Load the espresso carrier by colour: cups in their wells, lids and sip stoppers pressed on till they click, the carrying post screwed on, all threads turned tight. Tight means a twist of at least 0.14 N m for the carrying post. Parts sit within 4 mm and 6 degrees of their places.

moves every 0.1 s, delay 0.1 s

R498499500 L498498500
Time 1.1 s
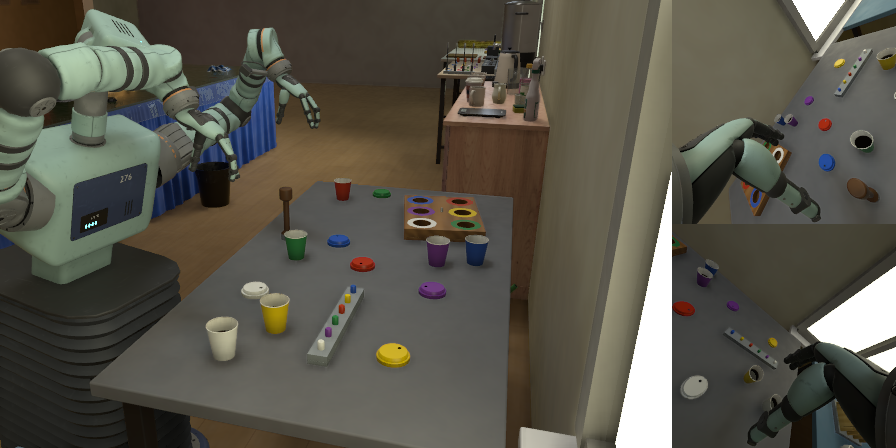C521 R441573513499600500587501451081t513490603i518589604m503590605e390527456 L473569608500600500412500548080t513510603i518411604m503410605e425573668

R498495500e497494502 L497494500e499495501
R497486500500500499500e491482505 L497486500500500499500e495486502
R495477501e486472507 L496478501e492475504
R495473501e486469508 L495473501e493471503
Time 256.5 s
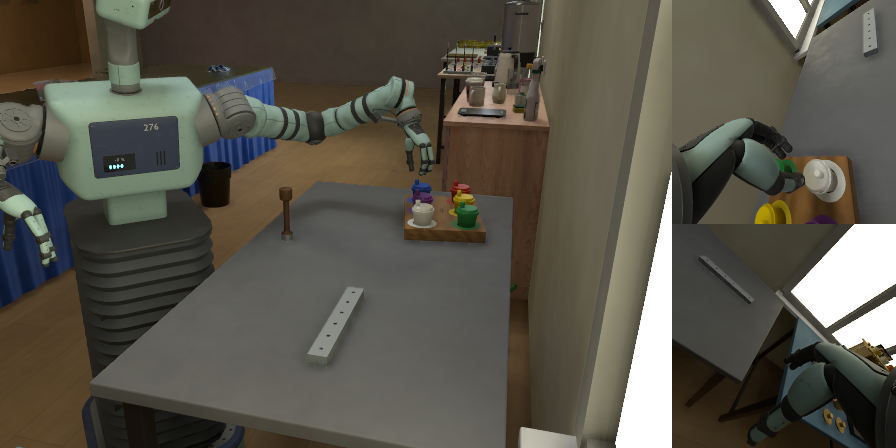C521 R380591458500600500589500454081t513490603i518589604m503590605e293574487 L548600612500600500443500582029t513481605i520440605m505440605e480585668

L475498451499510501500
L475499451499509500500
L475499451499509500500
L476499451499510500500
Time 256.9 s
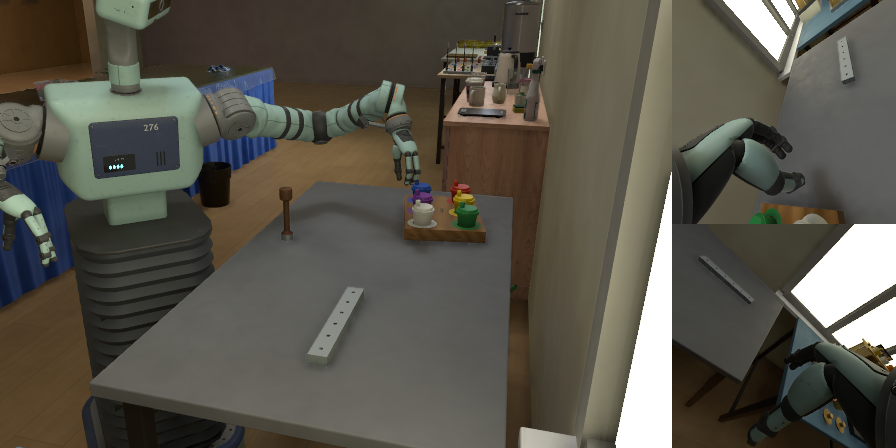C521 R380591458500600500589500454081t513490603i518589604m503590605e293574487 L537600590500600500456500590029t513481605i520440605m505440605e486583664

L476500451499510500500e520492478
L477502453499509500500e520491476
L480503459500508500500e518491477
L483504468500507500500e514492481
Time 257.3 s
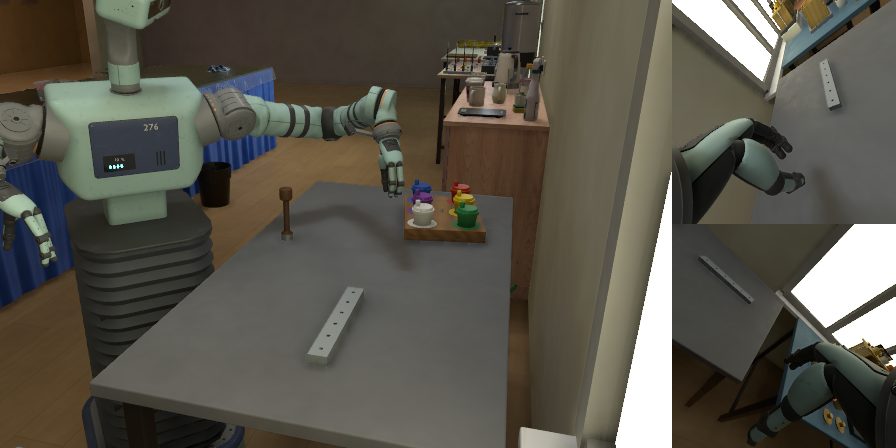C521 R380591458500600500589500454081t513490603i518589604m503590605e293574487 L527601568500600500469500595029t513481605i520440605m505440605e494579655

L488502478499504500500
L493501487499502500500
L497500494499502500500
L499499499
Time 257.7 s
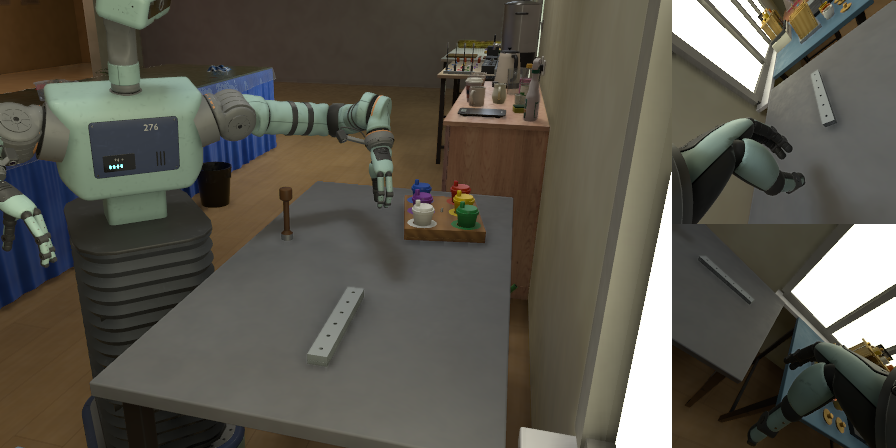C521 R379591458500600500589500454081t513490603i518589604m503590605e292574487 L521602557500600500475500597029t513481605i520440605m505440605e498575649

hold
hold
Re499496500
R499498501e493476502 L499498501e501482504
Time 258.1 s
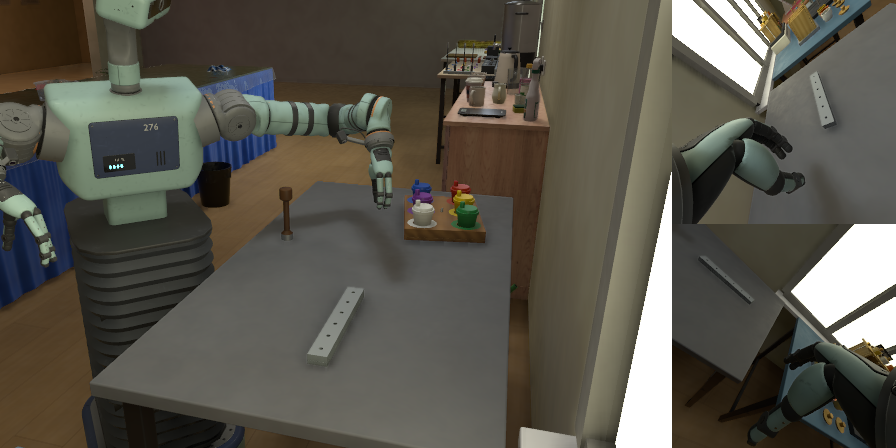C521 R380591458500600500589500454081t513490603i518589604m503590605e292574487 L521603557500600500477500597029t513481605i520440605m505440605e498576649

Re491464503 Le499472504
Re494471503 Le499479502
hold
L499498500
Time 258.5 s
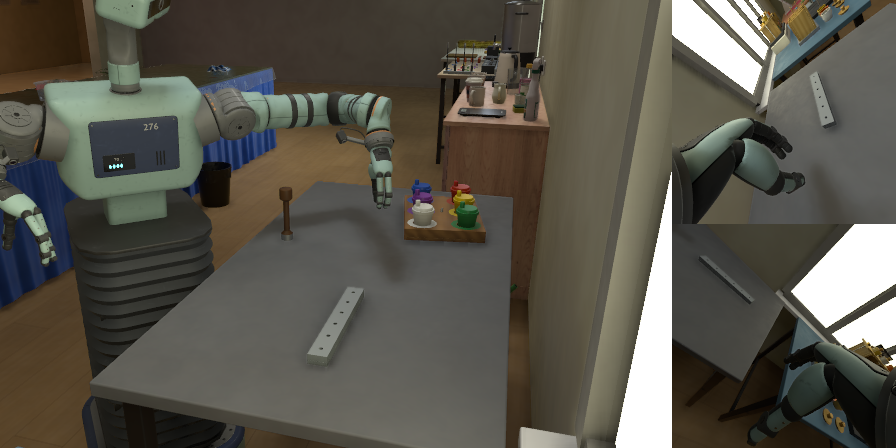C521 R379591459500600500589500454081t513490603i518589604m503590605e289562488 L521603557500600500477500597029t513481605i520440605m505440605e498568650

hold
hold
B500500501
B495506509
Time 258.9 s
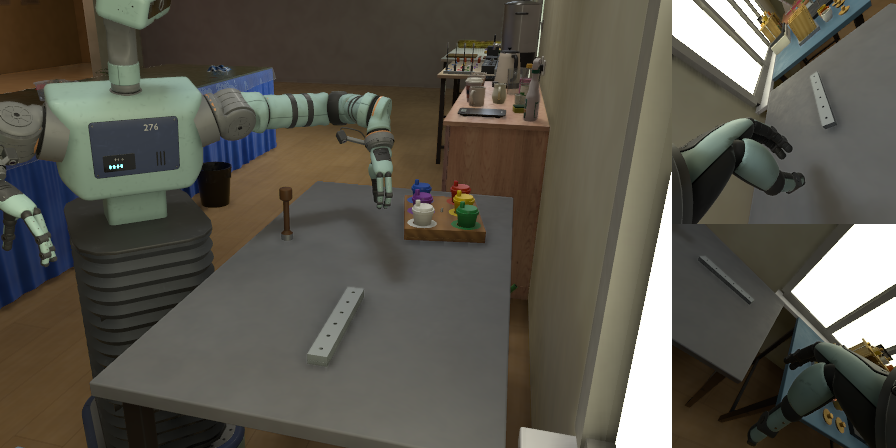C521 R380591458500600500589500454081t513490603i518589604m503590605e289562488 L521602557500600500477500597029t513481605i520440605m505440605e498567650

B486516525
B477525542
B471532554
B468535558
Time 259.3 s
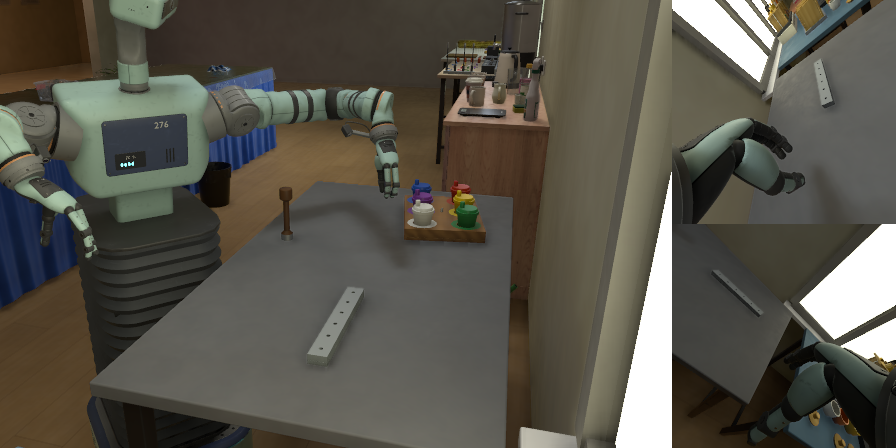C521 R396591469500600500593500462081t513490603i518589604m503590605e300561490 L528602580500600500468500595029t513481605i520440605m505440605e497568667

B470533554
L498498498500500500500 B477526543
B486515527
B495507513
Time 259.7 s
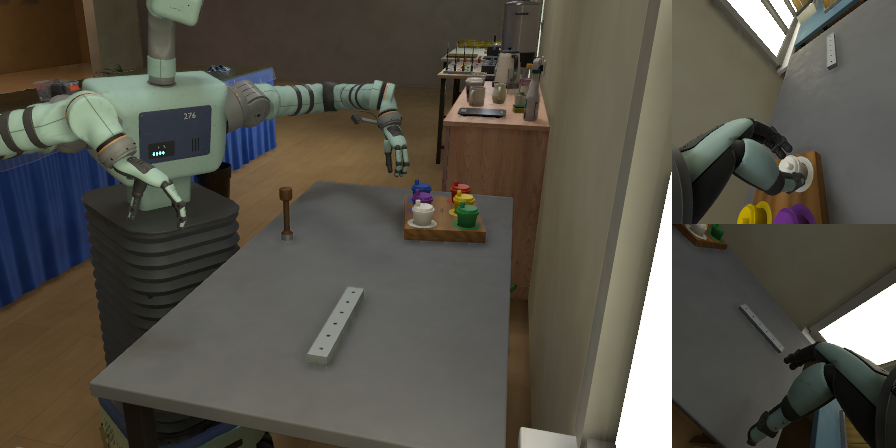C521 R421590493500600499597500476081t513490603i518589604m503590605e324562498 L535603623500600499454501589029t513481605i520440605m505440605e490568704

B498512516
B495526532
B491540547
B490548556
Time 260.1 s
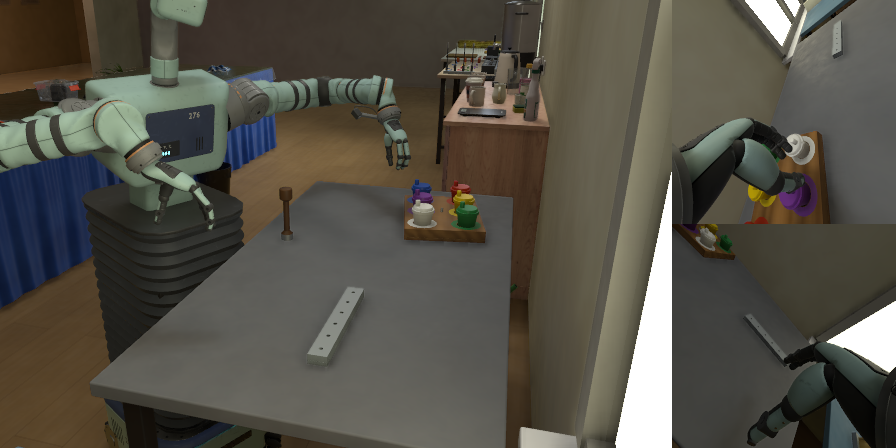C521 R434592499501600501599499484081t513490603i518589604m503590605e337562501 L538602637501600501447499585029t513481605i520440605m505440605e488567718

B490548557
B491542550
B493530536
B497514517
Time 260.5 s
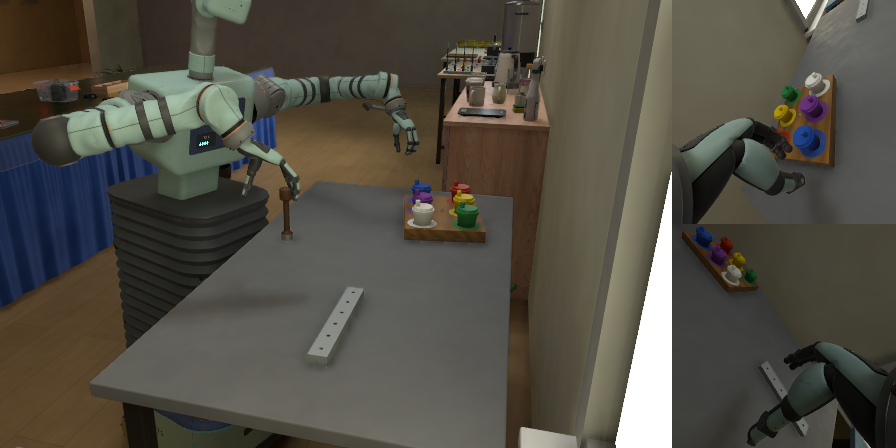C521 R467590532500600499600500500081t513490603i518589604m503590605e369562513 L547603685500600499434501575029t513481605i520440605m505440605e483568752

L495495493
hold
hold
hold
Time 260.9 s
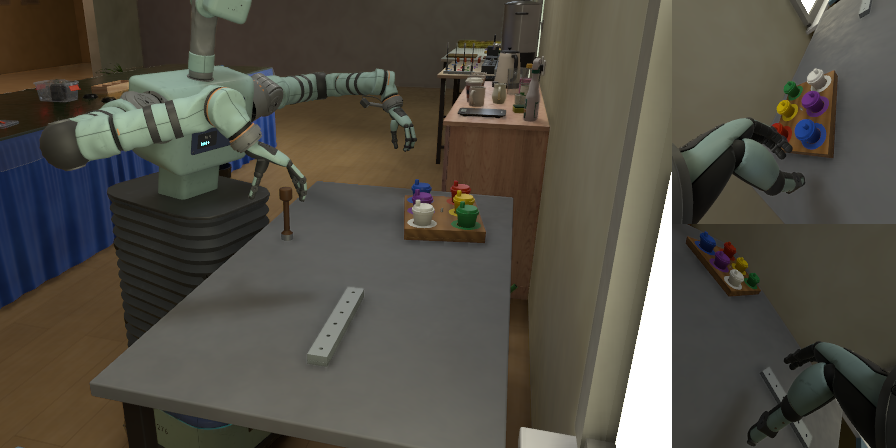C521 R468591531500600500600500501081t513490603i518589604m503590605e374562516 L546602685500600500433500574029t513481605i520440605m505440605e482567758

hold
hold
hold
hold
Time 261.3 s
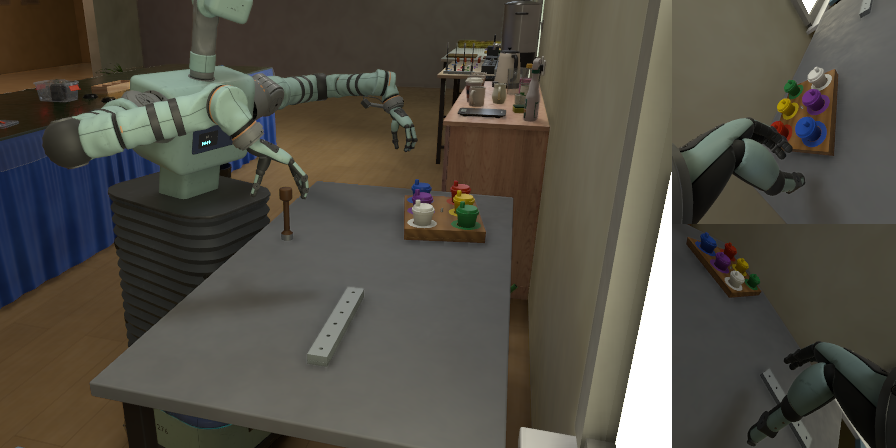C521 R469590533500600500600500501081t513490603i518589604m503590605e375562515 L546603687500600499433500574029t513481605i520440605m505440605e481568758

L494498495500503500500t500505500i500495501m500496501
L488498490500506500500t500510500i500490501m500490501
L479498481500512500500t500514500i500487500m500487500
L471498472500517500500
